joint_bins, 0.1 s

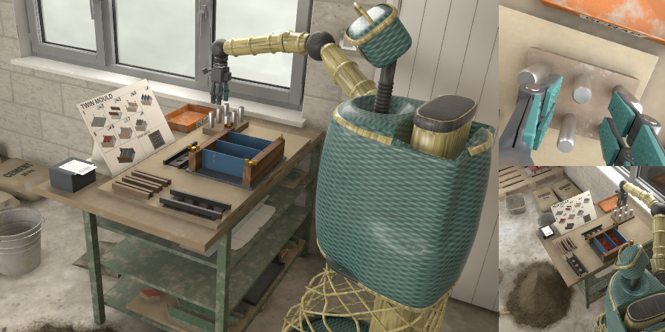R joints 117 25 35 53 -43 -76 -3, 980 -378 908, 0 0 -100, 20 -98 0, 53. Torso joints 486. Base. Camera -481 1338 1654, 54 -72 -43, -79 -61 5

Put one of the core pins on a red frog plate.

124 128 127 128 129 132 129 99 128 128 128 128
